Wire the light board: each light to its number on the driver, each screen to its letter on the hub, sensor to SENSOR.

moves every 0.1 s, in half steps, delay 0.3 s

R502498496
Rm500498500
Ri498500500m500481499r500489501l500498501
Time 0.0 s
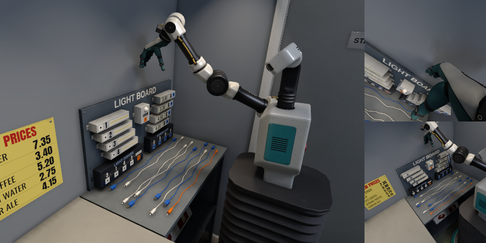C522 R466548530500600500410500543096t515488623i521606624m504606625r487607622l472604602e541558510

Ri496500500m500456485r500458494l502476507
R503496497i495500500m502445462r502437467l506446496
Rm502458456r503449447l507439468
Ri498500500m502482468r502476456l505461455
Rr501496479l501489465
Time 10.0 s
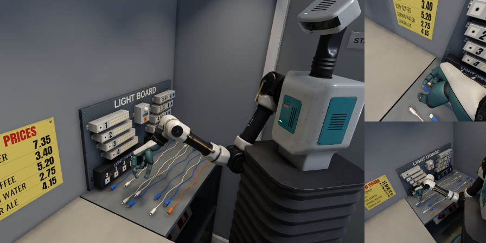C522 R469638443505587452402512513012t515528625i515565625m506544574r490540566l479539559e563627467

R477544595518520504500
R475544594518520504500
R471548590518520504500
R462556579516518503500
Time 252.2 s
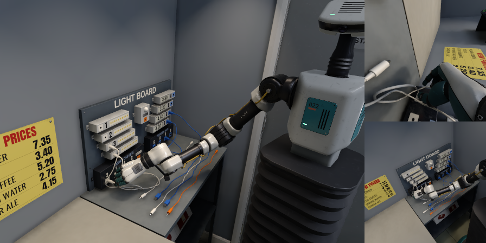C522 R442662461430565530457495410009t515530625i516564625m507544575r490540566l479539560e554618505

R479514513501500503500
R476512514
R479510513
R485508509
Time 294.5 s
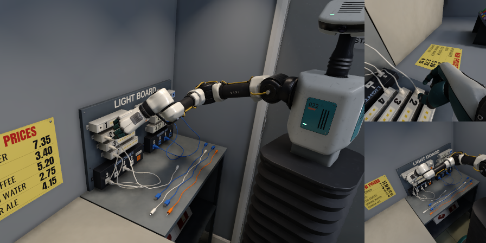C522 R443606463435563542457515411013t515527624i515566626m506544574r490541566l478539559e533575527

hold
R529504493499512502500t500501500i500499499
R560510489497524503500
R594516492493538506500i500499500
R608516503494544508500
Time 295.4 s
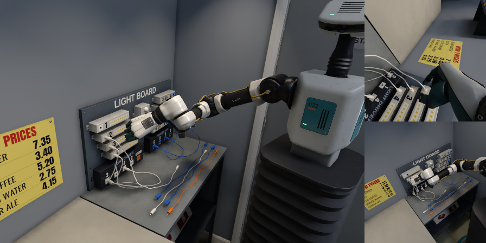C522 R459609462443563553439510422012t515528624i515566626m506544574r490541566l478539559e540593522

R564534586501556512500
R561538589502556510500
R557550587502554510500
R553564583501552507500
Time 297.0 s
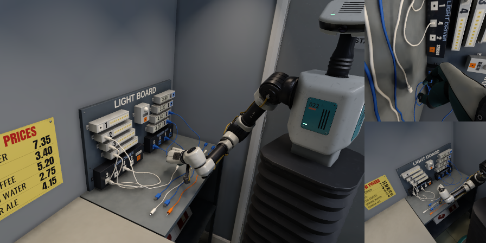C522 R502664510514564576402496521012t515528624i515565626m506544574r490541566l478539559e577618521

R499496497
R499502502
R498508510
R498516514500502500500
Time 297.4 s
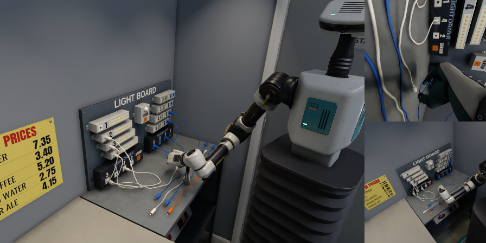C522 R502666511515564575402497522012t515528624i515565626m506544574r490541566l478539559e578618520

R499524513
R499528506
R502528501
R501518498
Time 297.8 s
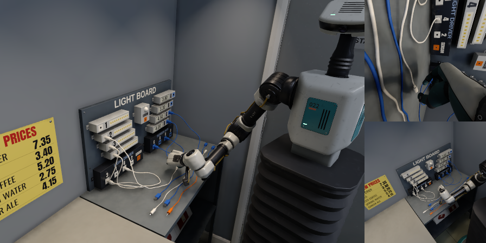C522 R502668513515564575403497522012t515528624i515565626m506544574r490541566l478539559e578618521

hold
hold
R501500498t502505500i500494500
hold
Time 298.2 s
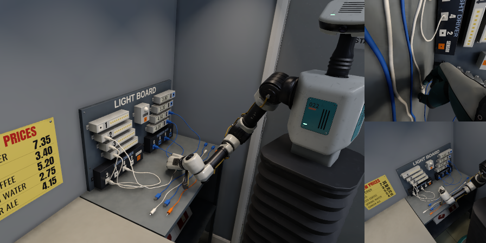C522 R502674514515564575403497523012t514528624i515565626m506544574r490541566l478539559e579620519

R501502498i501493500
Rt502505500i501492499
R501502498i501491499
Rt501505500i501491499
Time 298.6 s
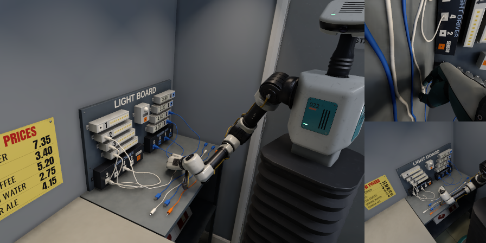C522 R502674514515564575403496523008t513530624i515563626m506544574r490541566l478539559e579620519

Rt501505500i501491499
Rt502505498i502490497
Rt503515494i504481492m500500497r500500498l501500498
Rt504525490i505472487r500500497
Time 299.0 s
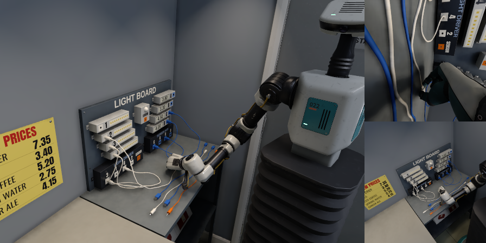C522 R502673514515564575403496522003t514534625i515559627m506544574r490541566l478539559e579620519

Rt504526489i506470485m500500497l501501497
Rm500500497r500500497
Rm500500497r500500497l501500497
Rm500500497l500500498
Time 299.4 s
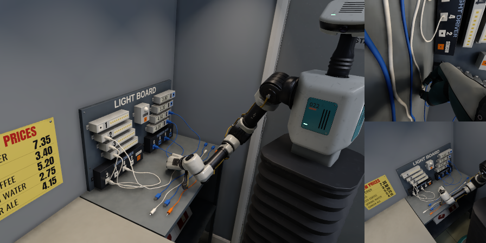C522 R501673514514564575403496522000t514536624i517558627m506544572r490541564l479539558e579620519

Rm500500497r500500497l500500498
R503494499m500500497l500500498
R503486497
R503472499m500500497r500501498l500501498
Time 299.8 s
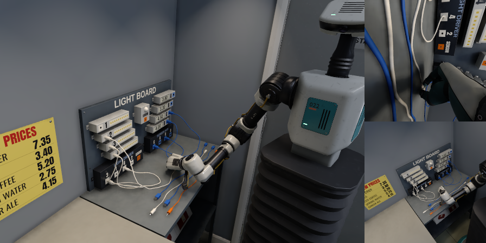C522 R501673514515564575403496522000t514537624i516558626m506544569r490541561l479540555e579620519

R501464498t503518493i504477490m500500497r500501498
R501470498t502511497i502485495r500501498l500501498
Rm500501498r500501498l500501499
Ri502485494
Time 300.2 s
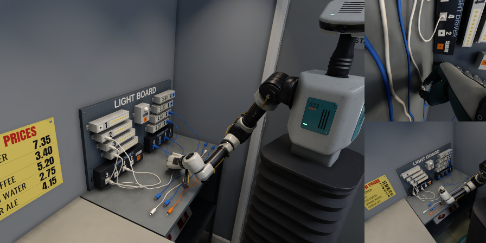C522 R502672514515565575403496523000t514536624i516557626m507544566r490541558l479540553e579619520

Rt503513496r500502499
hold
hold
hold
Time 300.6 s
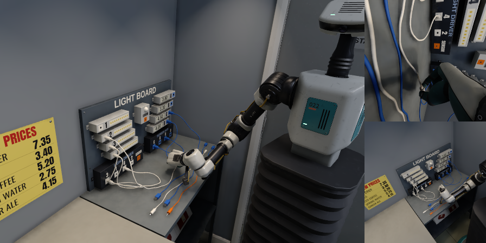C522 R502668514515565575403497523001t514534624i516556626m507545563r490542556l478541551e578617522

R497498497i501487495
hold
hold
hold
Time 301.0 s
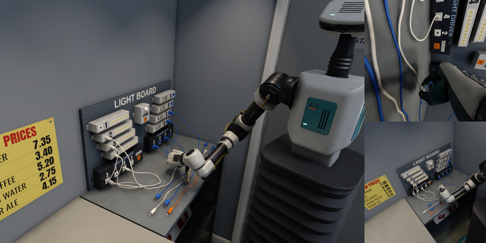C522 R502668514515564575403497523002t514534625i517556626m507545562r490543556l478541551e578617522

hold
R492478490504488495500
R478460481509474491500
R462452472510460487500
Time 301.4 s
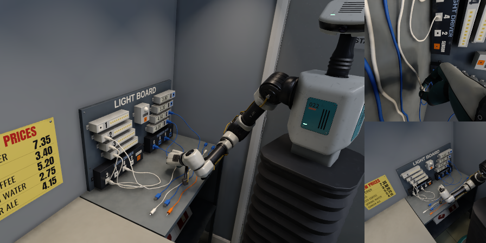C522 R502668514515564575403497523002t514534625i516556626m507545562r490543556l478541551e577617522

R453460468510450483500
R448472464509446480500
R448484464509446480500t503516495i502486495
R447494463508446482500t504518494i503483494
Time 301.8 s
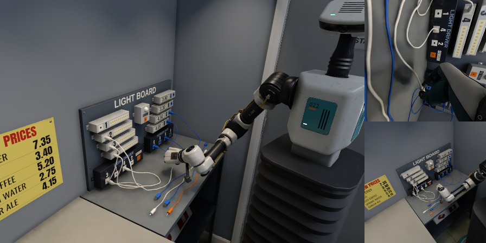C522 R496662511505560580400502504002t514534625i516556626m507545562r490543556l478541551e575615524

R448500465508444482500t504521492i504480492
R447502467509444480500t504523491i504477490
R447502472509446480500t504525490i505475489
R441504476508446482500t504527488i505472487
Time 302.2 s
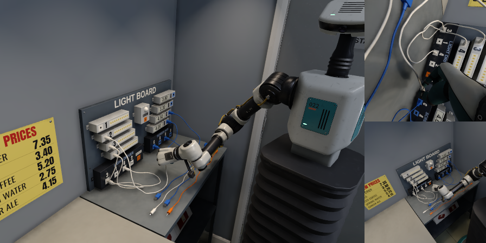C522 R485659504482556581407517468001t515535624i516557626m507545562r490543556l478541551e570610528

R439508484508446482500
R434516496508444482500
R432522509506446481500i505472486
R436522520502456486500
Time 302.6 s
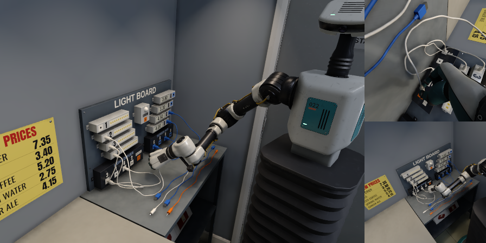C522 R473660499461555574427531439000t515536624i516557626m507545562r490543556l478541551e563603531

R447516520500470491500
R461508518500484496500
R474500510t504523491i505475489
R487496505t503515495i503483494
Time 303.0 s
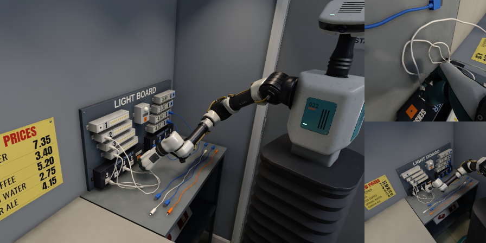C522 R459665501445558560455540420000t514536624i516557626m507545562r490543556l478541551e555595534

Rt503512496i503486495
hold
hold
Rt502513496
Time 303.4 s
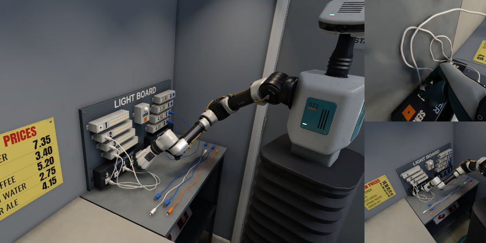C522 R454666503443559558459541418001t515535624i516557626m507545562r490543556l478541551e553595532

hold
R503498499
hold
hold
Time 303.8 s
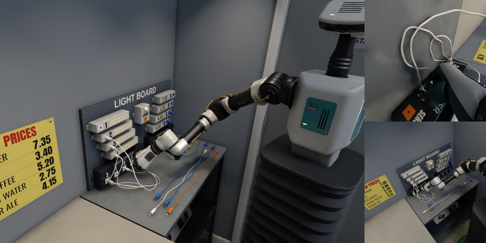C522 R454666503443559558459541418001t515535624i518557626m507545562r490543556l478541551e553595532

hold
R498496499499502502500
R493496501501504503500
R488496501
R488496503
R490494502
R492496503
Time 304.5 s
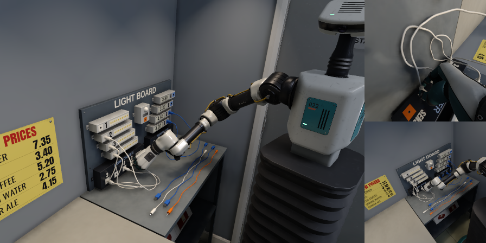C522 R454666504443558558458540419001t515535624i518557626m507545562r490543556l478541551e553596532

R493494501
R494496504t503515495i501485494
Rt503518494i502482493
Rt503520493i502480492
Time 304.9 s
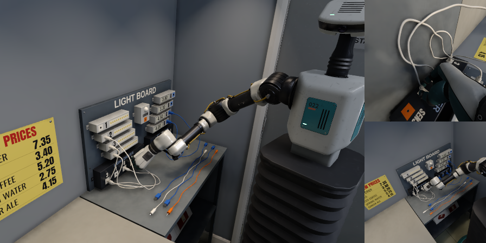C522 R452666505444558559457540419001t515535624i518557626m507545562r490543556l478541551e553597531

Rt503523491i503477490
Rt503525490i502474488
R497496503t503527488i504472486
Ri505473487
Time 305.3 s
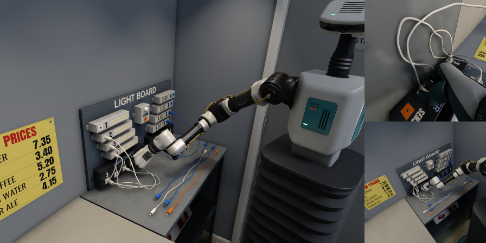C522 R451666505444558559457540419001t516535624i519557626m507545562r490543556l478541551e552597530

R502496501
R508496497t503526489i504472487
R513498495
R518496490t504523491i504475489
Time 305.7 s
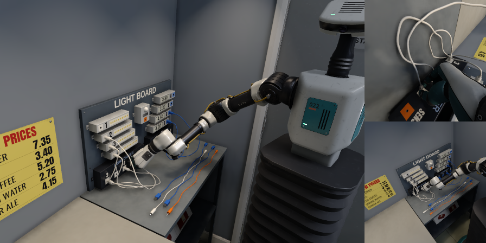C522 R451666505444558559457540419000t516536624i517557626m507545562r490543556l478541551e552597530

R517496492t503516494i502483493
Rt503512496i502486495
R503496497
Rt502513496
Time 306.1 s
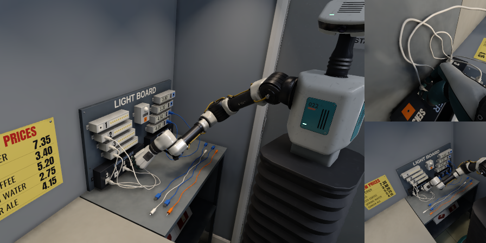C522 R453666504444558559457541419000t515536624i516557626m507545562r490543556l478541551e553596531

Rt501513496
hold
R498496499499496497500
R495496502497494497500
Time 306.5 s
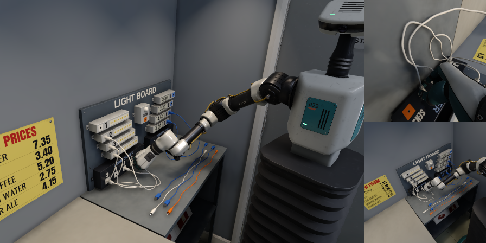C522 R454666504444558559457541419001t516535624i516557626m507545562r490543556l478541551e553596532

R491496505
R491496505499498497500
R492496503
R493496501
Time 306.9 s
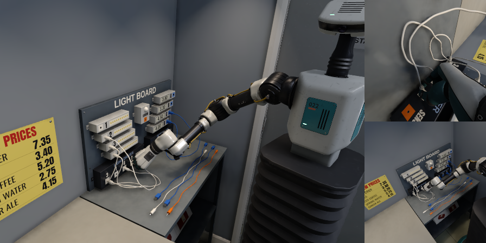C522 R453666504443559557459540418001t516535624i516557626m507545562r490543556l478541551e553595532

R494496504
R493494506t501516495i503483494
Rt501519493i504481492
Rt501521492i504478491
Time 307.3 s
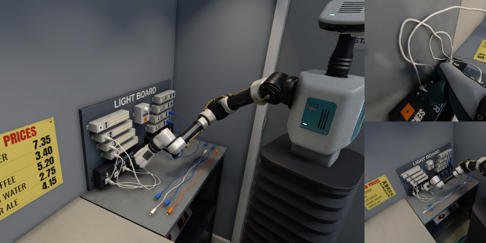C522 R452666505443560556461540417001t516535624i516557626m507545562r490543556l478541551e552594532

R497498503t501523491i503475489
Rt502526489i501473487
Rt503527488i505472486
hold
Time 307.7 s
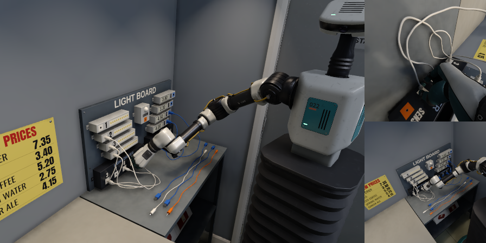C522 R451665505443560556461540417000t516535624i520556626m507545562r490543556l478541551e551594532

Rt503526489
hold
R497496501
R503496499
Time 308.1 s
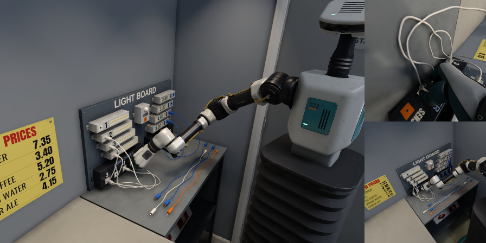C522 R451665505443560556461540417000t515536624i516556626m507545562r490543556l478541551e551594532

R509496495
R514496493500500500500
R518496490t504523491i505476489
R515494491t504525490i505474488
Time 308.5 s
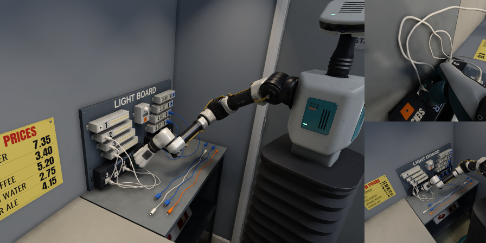C522 R451665505443560556461540417000t515536624i516556626m507545562r490543556l478541551e551594532

Rt503518494i503481493
Rt502513496i502487495
Rt503513496
hold
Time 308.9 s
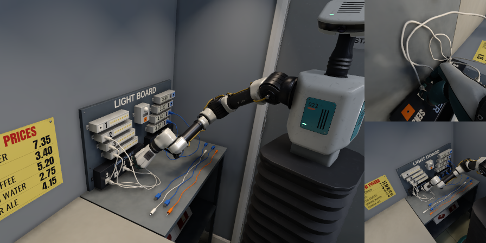C522 R453665504443560556461540417000t514535624i516556626m507545562r490543556l478541551e552593533

R498498499499500497500
R495502502498500495500
R490502502
R492500503
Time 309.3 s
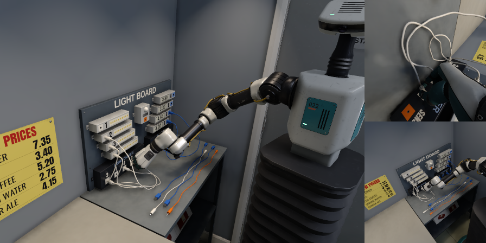C522 R454665504443560556461540417001t514535624i516557626m507545562r490543556l478541551e552593533

R492496503500498500500
R492496503
R491496505t501515495i503485495
R489496506t500517494i503482494
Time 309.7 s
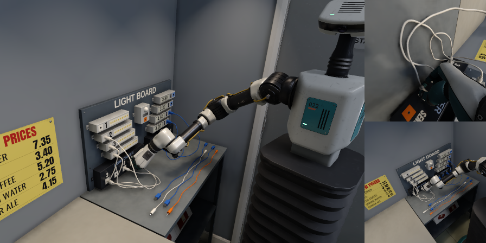C522 R452666504445562556462540417001t514535624i516557626m507545562r490543556l478541551e551594532

Rt500520493i504480492
R490496507t500522491i504477490
Rt500524490i501474488
Rt506525489i497473486
